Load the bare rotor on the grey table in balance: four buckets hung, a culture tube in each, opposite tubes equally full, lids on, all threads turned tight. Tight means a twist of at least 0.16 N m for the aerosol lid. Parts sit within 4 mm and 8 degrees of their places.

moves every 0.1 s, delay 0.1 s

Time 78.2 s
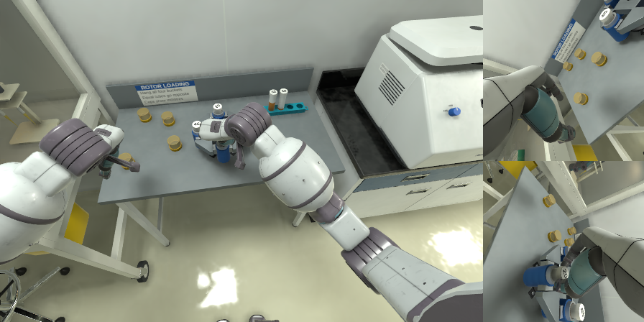C556 R482649373511587548404497528015t522532653i523580655m509555579e581644277 L404635339458591497507500400047t521488654i522395656m508446600e353609232

Lt500522498i507480498m501429547
Lt500515498i508489498m502448524
Lm502471502
Lm501487499
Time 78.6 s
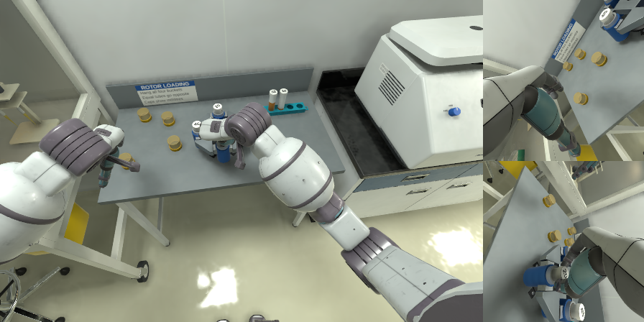C556 R482649373511587548404497528015t522532653i523580655m509555579e581644277 L404635339458591497507500400116t521513652i532371654m508381656e353609232

Li501499500
hold
Le509512497
Le517523494
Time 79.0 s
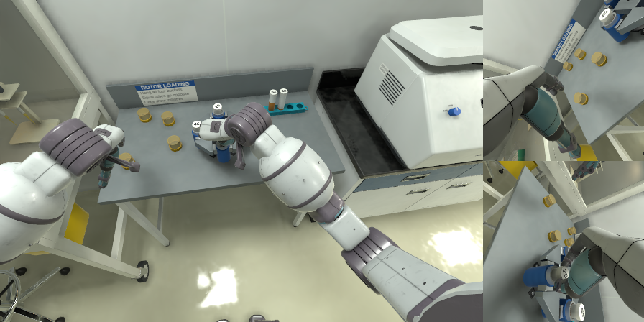C556 R482649373511587548404497528015t522532653i523580655m509555579e581644277 L404634339458591497507500400119t521514652i534371654m509370655e353609232

Le522528493
Le523527494
Le525527494
Le521522496
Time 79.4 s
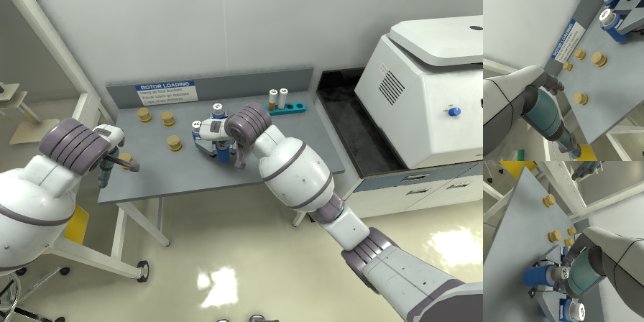C556 R482649373511587547404497528015t522532653i523580655m509555579e581644277 L404634339459591497507500400119t521514652i534371654m509370655e364623228

hold
hold
hold
Rt501509498i501491498 L495495508500496498500t500493502i500504501m500503500
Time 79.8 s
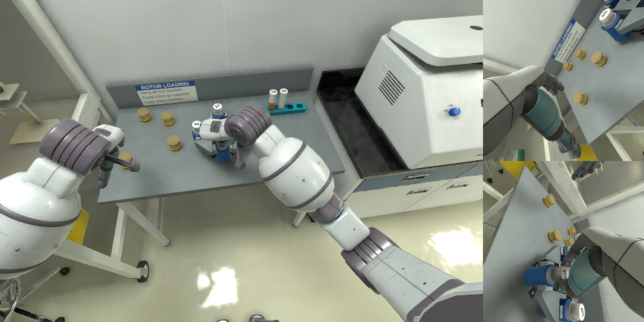C556 R482649373511587548404497528015t522532653i523580655m509555579e581644277 L404634338458591497507500400119t521514652i534371654m509370655e366625228

Rt500501500i500499500 L490491518500492495500t500489502i500507501m500507500
Rt500499500i500501500 L485491527501490494500t500487501i500509500m500509500
L482494531501489493500t500489500i500505499m500510500
Rt500499500i500500499 L481498534502488493500t500491499i500503498m500510500
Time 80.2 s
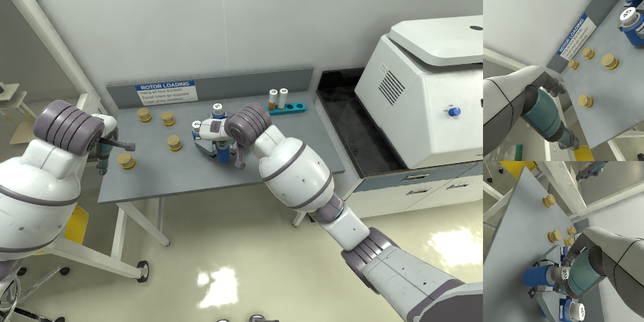C556 R482649373511587548404497528018t521530653i523582655m509555579e581644277 L399632346465593493519500402100t521501654i533382656m509378654e369627234

Ri500501500 L480502536502487492500t500491500i500504499m500511500
R500498500t500496500i499504500 L479508536503486492500t500490500i500507499m500511500
R501492500t501494500i499508500m500499506 L480513534504485492500t500490500i500510500m500511500
R504479500500502500500t500496500i499506500m500498509e496497506 L484524526505485492500t500497500i500510500m500505500
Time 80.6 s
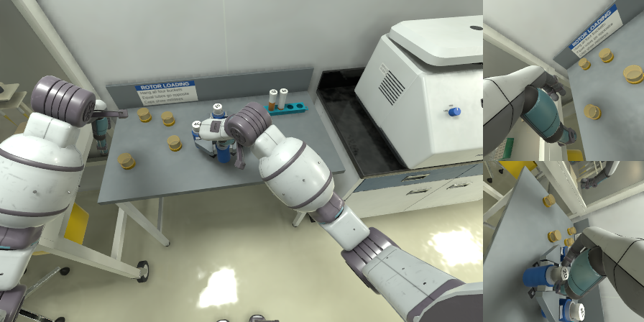C556 R482649373511587548404497528022t521528653i522585655m509555579e581644277 L391634361479597490538499407078t521489653i533389655m509392654e376630245

R512467500499504500500t500501500i500501500m500498509e497496508 L488534518505485492500t500498500i500505500m500505500
R529468498499507500500t500499500i500502500m499500507 L492540510505486493500t500498500i500504500m500504500
R548476497498510500500t500495500i500506500m499501505 L495541506505487494500t500499500i500501500m500501500
R559487496498510500500t500491500i499509500 L498539503505488495500t500494500i500504500m500503500
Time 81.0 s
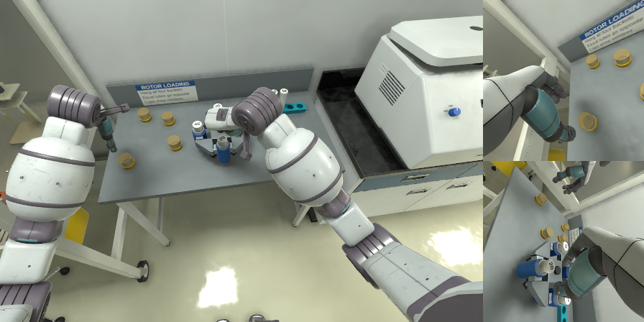C556 R491637372514588546406497535026t522525653i522590655m509553590e582643279 L387648369493599493557498418067t521485653i533397655m509399655e385636247

R563494497499509500500t500491500i499509500m500501502 L499535501505489496500t500499500i500502500m500501500
R563500497499509500500 L500531499505491497500t500496500i500502500m500503500
R562500496498509499500e536495476 L500525499504493498500t500502500m500499500
R561500496498509499500e534494476 L499514499m500499500
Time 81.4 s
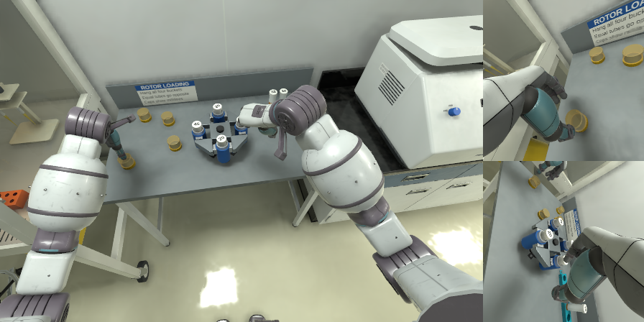C556 R517635371520589542412497547041t521516653i521600655m508555593e598641272 L386662369500600499569499427061t521482653i533400655m509401655e392642242

R562501497498509500500e535492475
R563502497498509500500e535491474
R563500497499509499500e534489474
R562500497499509499500e532488474
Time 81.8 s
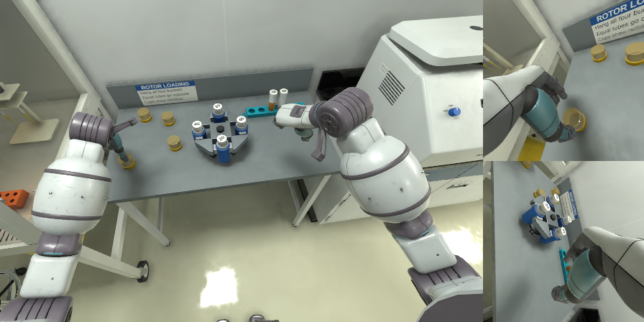C556 R544635370524590537419498558041t521516653i521600655m508555593e613638261 L386664369500600500570500428064t521484653i533400655m509400655e394643241

R561500496499508500500e530487474
R560501497498508500500e527487475 L500501500
R557500497499508500500e524487477
R545499498499507500500e518490482
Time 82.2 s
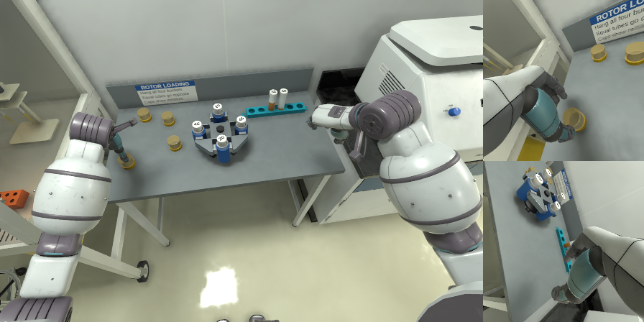C556 R570635368528591532426499568041t521516653i521600655m508555593e626633250 L386664369500600500570500428064t521484653i533400655m509400655e394643241

R531501498499505499500e511493488
R515500500
R504500500
R500501500
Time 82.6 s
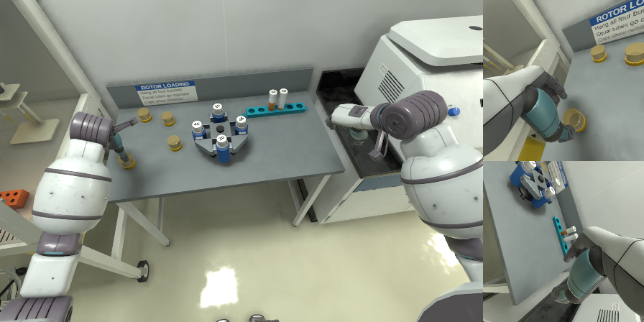C556 R581635368530591530430500572041t521516653i521600655m508555593e631629244 L386664370500600500570500428064t521484653i533400655m509400655e394643241

R500500500500500500500
hold
R500500500 L500502500t500498500i500502500m500502500
L500513499t500495500i500505500m500505500
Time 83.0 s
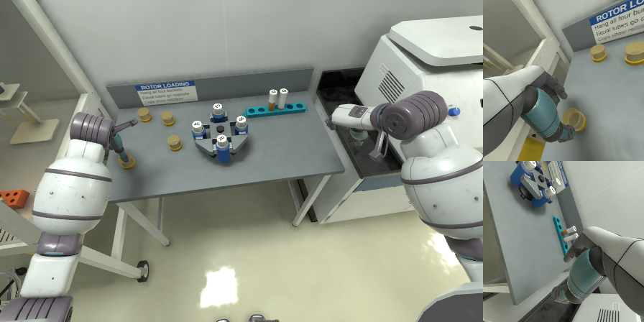C556 R581635368530591529430500572041t521516653i521600655m508555593e631629244 L386665370500600500570500428064t521484653i533400655m509400655e394643241

L500526499
L500530499t500496500i500505500m500505500
L500524500t500496500i500505500m500505500e501503494
L500513500t500496500i500505500m500505500
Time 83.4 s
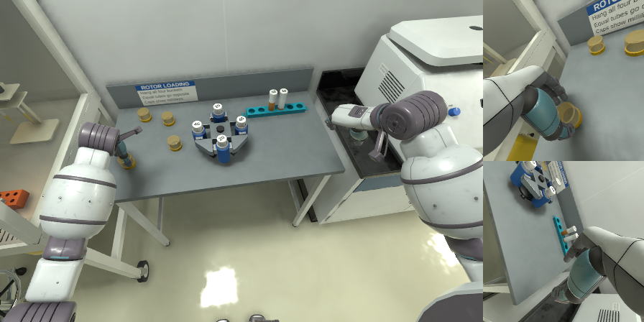C556 R581635368530591529430500572041t521516653i521600655m508555593e632629244 L386674369500600500570500428053t521479653i533406655m509406655e396645239

Lt500496500i500505500m500505500
Lt500496500i500505500m500505500
L500500500t500501500i500502500m500505500
Lt500498500m500501500
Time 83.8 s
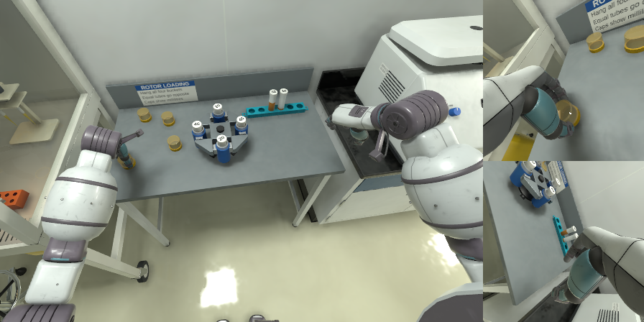C556 R581634368530591529430500572041t521516653i521600655m508555593e632629244 L386676369500600500570500428045t521477654i533411655m509411655e396645238

Lt500492499i500503499m500502499
Lt501486498i500506499m500503499
Lt501484497i499507499m500506498
L500497500
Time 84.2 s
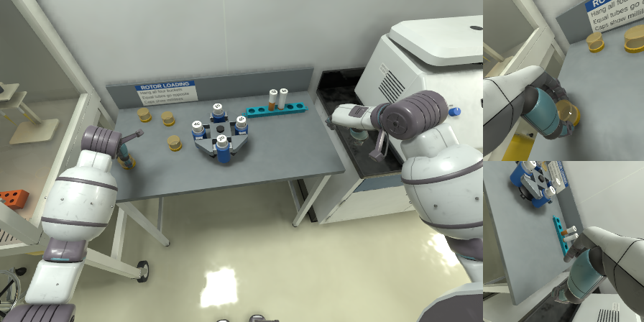C556 R581635368530591529430500572041t521516653i521600655m508555593e632629244 L386676369500600500570500428043t521475653i534412655m509412655e396645238

L500481500t501485497i499509498m500508498
L500461500
L501445500500501500500
L503439500e488489519
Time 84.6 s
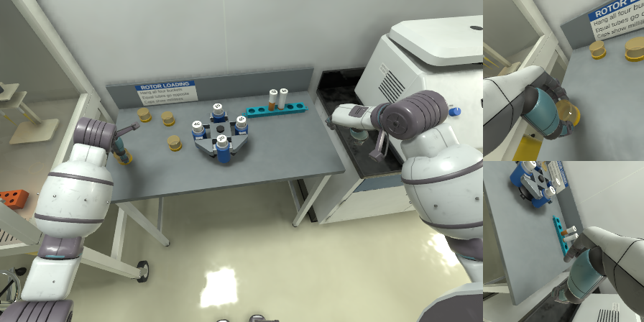C556 R581634368530591529430500572041t521516653i521600655m508555593e632629244 L387665369500600500570501428042t521475653i534412655m509412655e395644239

L514439500500501499500e492489524
L527444501500502499500
L543459501
L556473502499501500500
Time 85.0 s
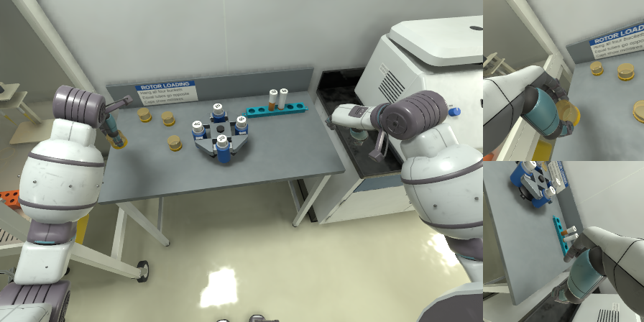C556 R581635368530591529430500572041t521516653i521600655m508555593e632629244 L394641369500600501568501427042t521475653i534412655m509412655e392640248

L565487502499501500500
L566495502499502500500
L566500502e531506519
L566500502e532504519
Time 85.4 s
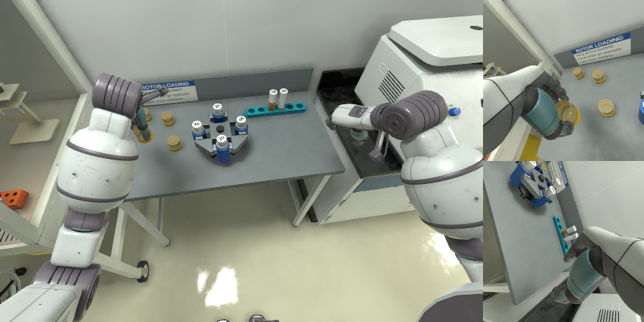C556 R581635368530591529430500572041t521516653i521600655m508555593e631629244 L421636370500600500567500426042t521475653i534412655m509412655e403642258

L566499502500501500500e535504519
L566500502e537504518
L565500502500502499500
L565499502
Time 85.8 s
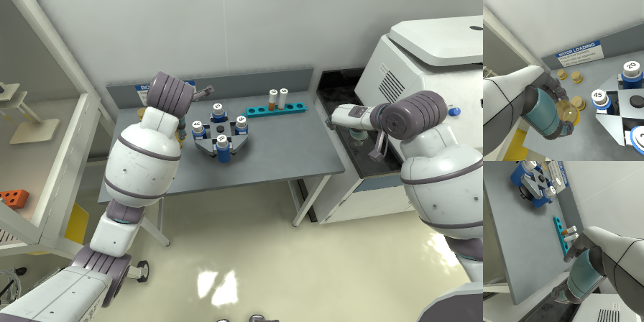C556 R581635368530591529430500572041t521516653i521600655m508555593e632629244 L449636372500600500566501425042t521475653i534412655m509412655e418644267

L564500502
L560500502500501500500e537498516
L548500501e528497513
L534500501500501499500
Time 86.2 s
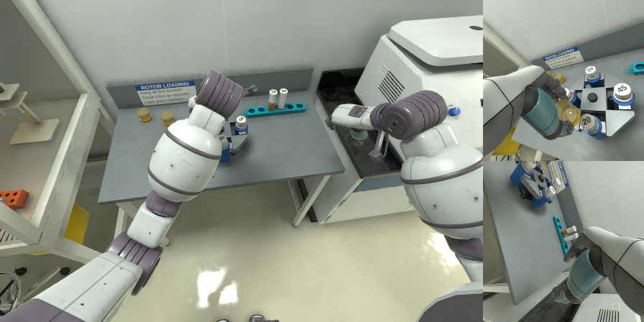C556 R581635368530591529430500572041t521516653i521600655m508555593e631629244 L475636373500600500565500424042t521475653i534412655m509412655e434644274

L518500500500501499500
hold
hold
L499500500
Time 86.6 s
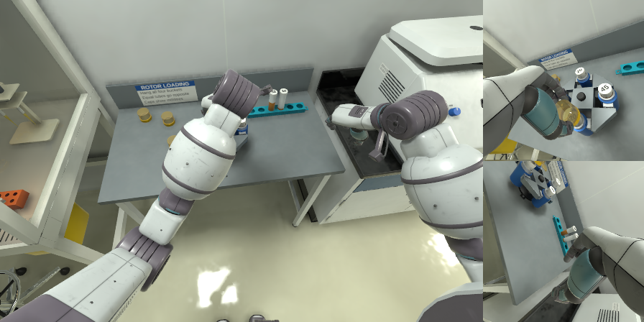C556 R581635368530591529430500572041t521516653i521600655m508555593e632629244 L482636373500600500564500423042t521475653i534412655m509412655e440644276

L500501500
L500507501499500501500t502485498
L500513502498500502500
L500519501
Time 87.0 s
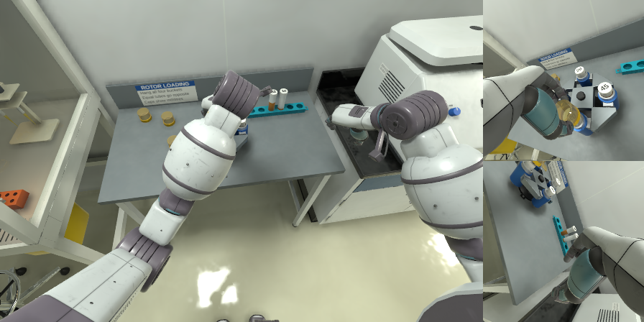C556 R581635368530591529430500572041t521516653i521600655m508555593e632629244 L482638373500600499564500423042t521475653i534412655m509413655e440644276

L500522500
L500521500
L500516500500503500500
L500510500500519500500e474501491
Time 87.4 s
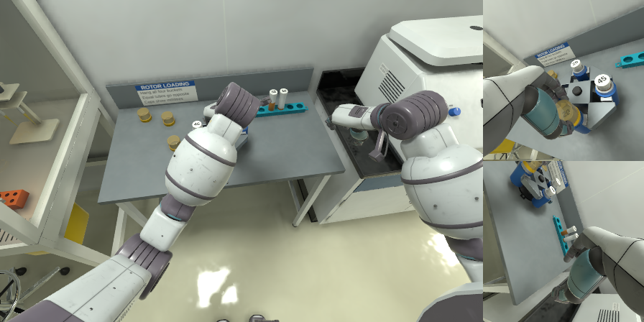C556 R581635368530591529430500572041t521516653i521600655m508555593e632629244 L482647373499600499564500423042t522475654i534412655m509413655e440646272

L500505500500537500500e452498491
L499502500500551500500e438493491
L499502499500558500500
L500503499500560499500
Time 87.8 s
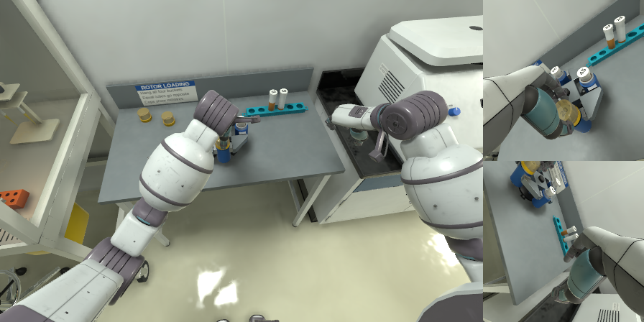C556 R581635368530591529430500572041t521516653i521600655m508555593e632629244 L482648373497600499512500401042t522475654i534412654m509413655e424644269

L500503499499559499500
L499503499499556499500
L499503500499554498500
L498503500498554499500
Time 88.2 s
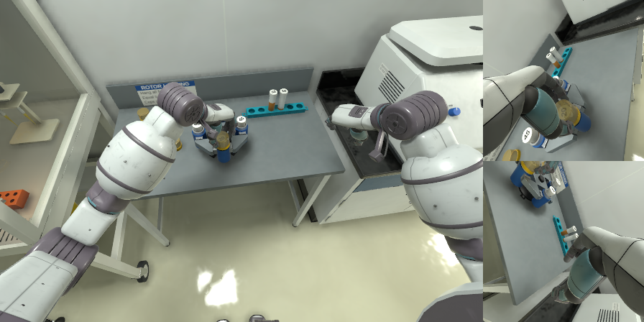C556 R581635368530591529430500572041t521516653i521600655m508555593e632629244 L482648373497600502434500425042t522475654i534412654m509413654e400634272

L498504500498554499500e490472531
L498504500498552500500t501491498i499505499m500504499e503477533
L498503500498550500500t500498500i500501500m500501500
L498503501498541500500t500501500i500499500m500499500
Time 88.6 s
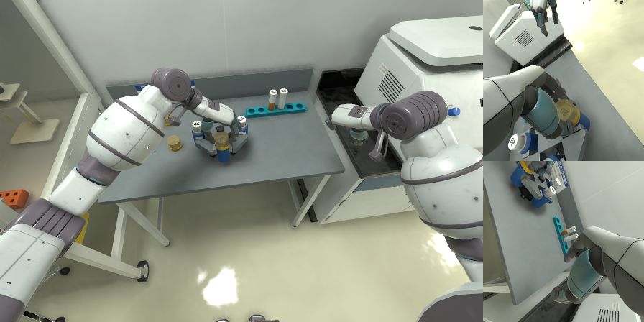C556 R581635368530591529430500572041t521516653i521600655m508555593e632629244 L482648373500600503400500492042t523475653i534412654m509412654e393622284

L499503501499522500500t500501500
L499502500499500500500t500501500
L499500500499477500500t500501500i500499500m500499500
L499499500499460500500t500504500i500496500m500496500
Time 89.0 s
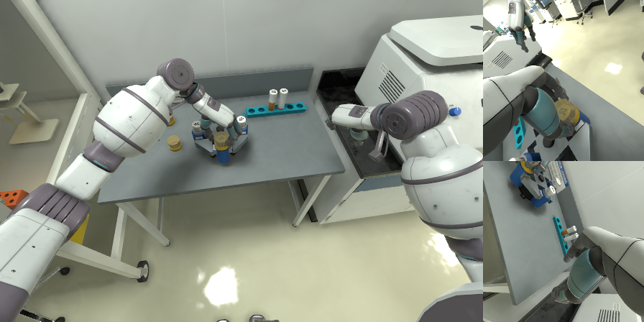C556 R581635368530591529430500572041t521516653i521600655m508555593e631629243 L482649373501600502401500513046t522477654i534410654m509411654e396618291

L499500499499452500500t499506500i500492500m500491500
L500499500500449499500t499507500i500491500m500488500e496523465
L500499500501448499500m500490499
L501499500501447499500m500497500
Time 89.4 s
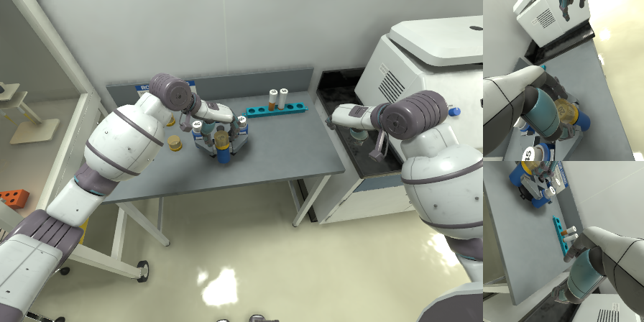C556 R581635368530591530430500572041t521516653i521600655m508555593e632629244 L481649373500600499416499446062t522483654i534402655m509399655e393625279

L501499500501446499500m500502500e530532476
L502499500501444500500
L502499499501441500500t500495500i500504500
L502498500502439501500i500505500m500504500
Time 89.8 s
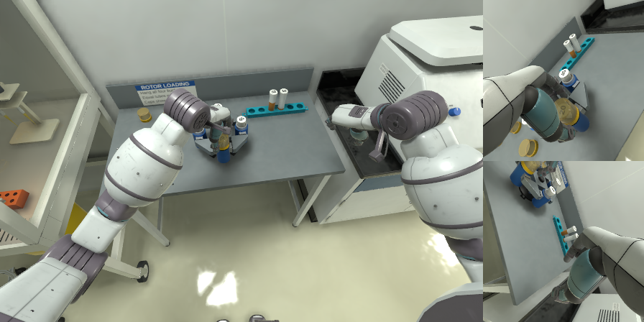C556 R581635368530591529430500572041t521516653i521600655m508555593e632629244 L481649373501600498480499402064t521485654i534400654m509399654e404638269

L502498500501442501500t500495500i500505500m500505500
L502498500501447502500t500496500i500505500m500505500e563508510
L502499500500461502500t500496500i500505500m500505500
L501499500500481502500t500496500i500505500m500505500
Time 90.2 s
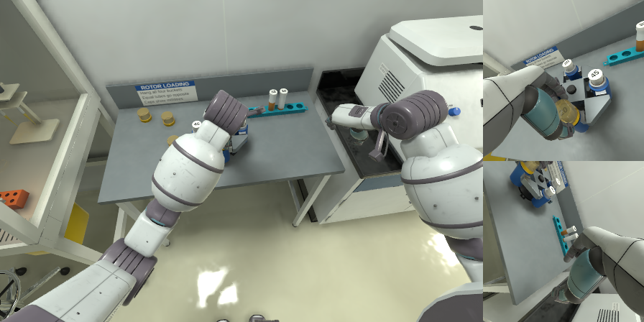C556 R581635368530591529430500572041t521516653i521600655m508555593e631629244 L481649373502600500557499418052t522479654i534407655m509405654e431646269

Lt500496500i500505500m500505500
L499499500t500500499i500499500m500505500
Lm500505500
L500500500500511501500m500501500
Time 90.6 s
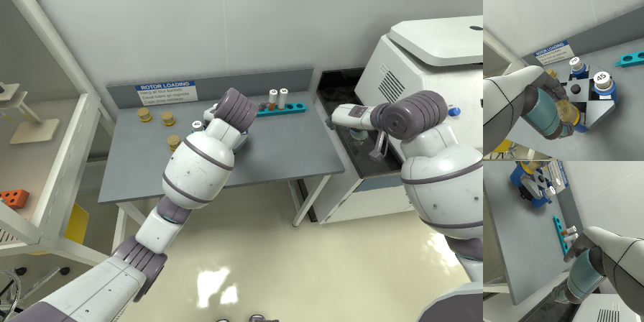C556 R581635368530591529430500572041t521516653i521600655m508555593e632629244 L482649373500600500564500423047t522477653i534410655m509411655e437646271

L500501500500529501500t500493499i499504499m500501499
L499501500500545500500t500488499i499507499m500503498e445494492
L498501500500555499500t500485498i499509499m500506498
L498501500500559499500
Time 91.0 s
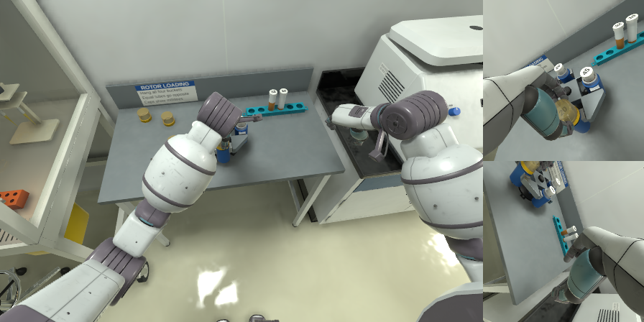C556 R581635368530591529430500572041t521516653i521600655m508555593e631629244 L482649373499600500522500403043t522474653i534410654m509411654e424645269

L499501500499559499500m500506499
L499501500499558499500
L499501500499556498500
L499501500499554498500
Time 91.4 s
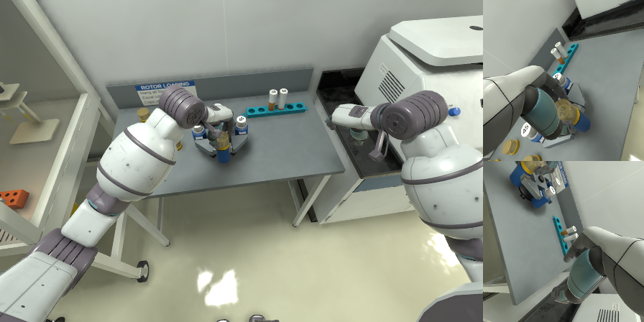C556 R581635368530591529430500572041t521516653i521600655m508555593e632629244 L481649373498600500441499419042t522474653i534411655m509412654e399634271

L498502500499552499500
L499502501498551500500t500489498i499507499e499475533
L499502501498550500500t500495499i500503499m500503499
L499502501498548500500t500501500i500501500m500501500
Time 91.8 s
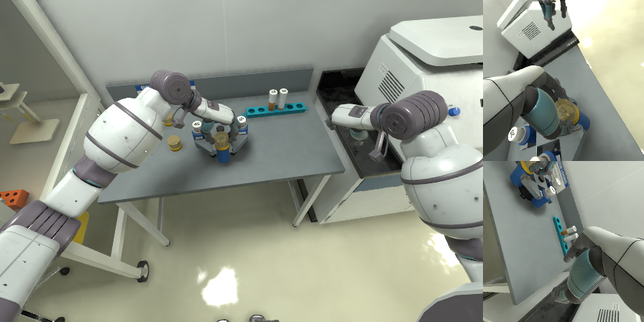C556 R581635368530591529430500572041t521516653i521600655m508555593e632629244 L481649373499600501402500482042t522474653i534410655m509412654e391622283

L499501501498533500500i500499500m500499500
L499501500499514500500t500501500
L499501499499490500500t500501500i500499500m500499500
L499500499499469500500t500502500i500498500m500498500
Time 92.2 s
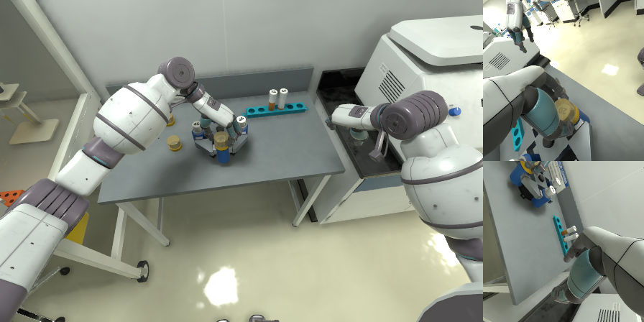C556 R581635367530591529430500572041t521516653i521600655m508555593e631629243 L481649373501600500402501518045t522475653i534409655m508410654e396616293

L500500499500456500500t500506500i500494500m500493500
L500500499501450500500t499509500i499491500m500490500e490522464
L500499499501449499500t499507500m501490500
L502499499501449499500i500497500m501496500
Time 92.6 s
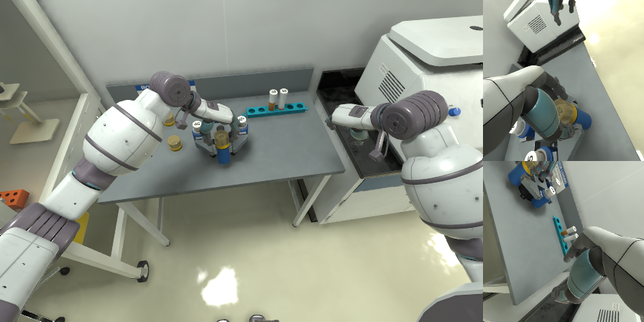C556 R581635368530591530430500572041t521516653i521600655m508555593e632629244 L481650373499600499410499456061t521482653i534401655m509401654e391622282

L502499500501449499500m501500500e520529474
L502499500502446500500m500502500
L502500499502443500500t500497500i500501500m500501500
L502498500502441500500t500494500i500504500m500504500
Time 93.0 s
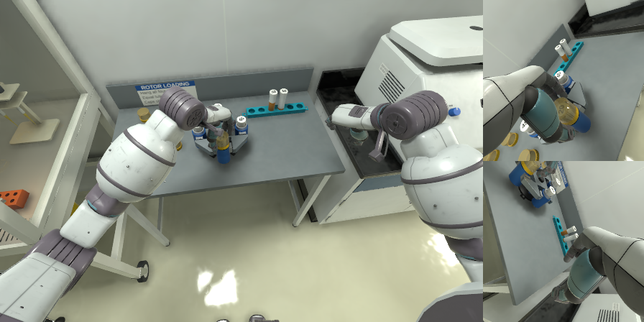C556 R581635368530591529430500572041t521516653i521600655m508555593e632629244 L481650373501600499466499406064t521484653i534400655m509399654e399634271

L502499500501440501500i500505500m500505500
L502498500500443501500t500496500i500505500m500505500e567516508
L503499500500450502500t500497500i500505500m500505500
L502499500501467502500t500497500i500505500m500505500
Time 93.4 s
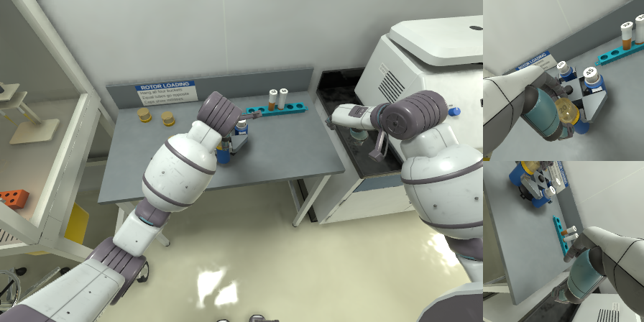C556 R581635368530591529430500572041t521516653i521600655m508555593e631629244 L481649373502600499547498412053t521479653i534405655m509404654e424645269

L502500499501486502500t500501500i500505500m500505500
Li500505500m500505500
L500500500i500505500m500505500
Li500505500m500499500
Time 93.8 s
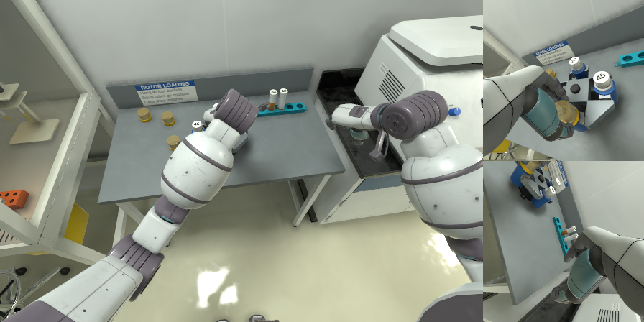C556 R581634368530591529430500572041t521516653i521600655m508555593e632629244 L482649373500600500564500423047t521479653i534412655m509411655e435645271

L500500501499512500500i500505500
L500500500499530500500t500498500i500501500m500501500e462496494
L498501500500546501500t501492499i499502499m499505499
L497501499500556500500t500486498i499504498m499508498
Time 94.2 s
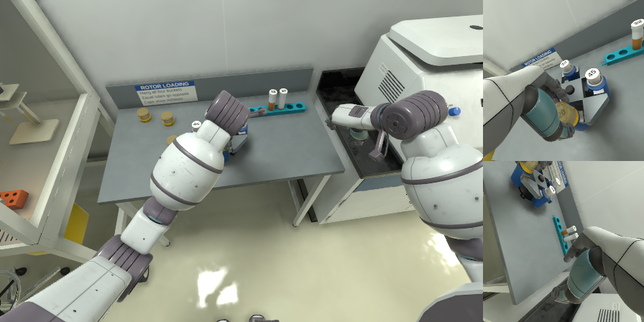C556 R581635368530591529430500572041t521516653i521600655m508555593e631629244 L482649373499600499540500408046t522480653i534415655m509411655e428645271

L497501499500560499500t500485498i499507498m500507498
L497501500500560499500t498486498
L496501501499557499500i499508498
L496502502499554498500
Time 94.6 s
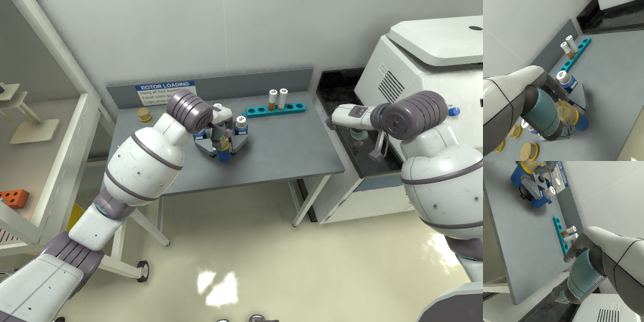C556 R581635368530591530430500572041t521516653i521600655m508555593e632629244 L482650373498600500457499410043t523477653i534414654m509413654e402636271

L496502502499552498500m499507498
L496502501499551499500
L497502502499550499500t499489499i499508499e499476531
L497502502498549499500t500495499i500503499m500503499
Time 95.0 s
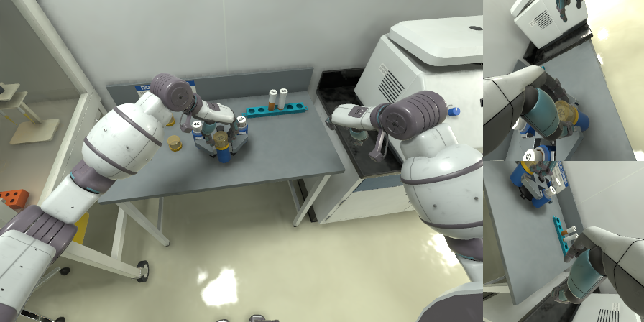C556 R581635368530591529430500572041t521516653i521600655m508555593e631629244 L482649373499600501407499465042t522476653i534414654m509412654e390623281

L498502502498548499500t501500500i500500499m501500500
L498501502499534500500t501501500i500499500
L499501501t500502500m501500500
L499500499499490500500
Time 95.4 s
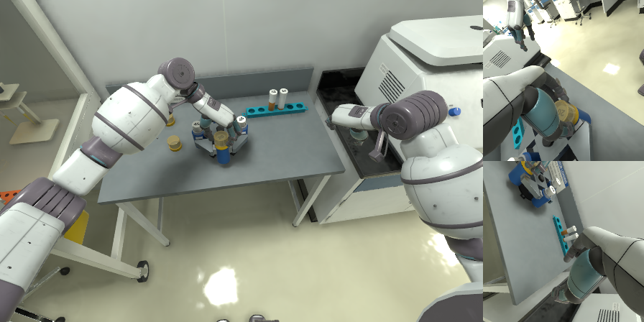C556 R581635368530591529430500572041t521516653i521600655m508555593e631629243 L481650373500600500402500520045t523477653i534412654m509410655e394615293

L499500499500468500500t500503500i500499500m500499500
L499500499500455499500t500506500i500493500m499494500
L499500499501451499500t500508500i499488500m499489499
L500500499501450499500t499506500m499490499e496524465
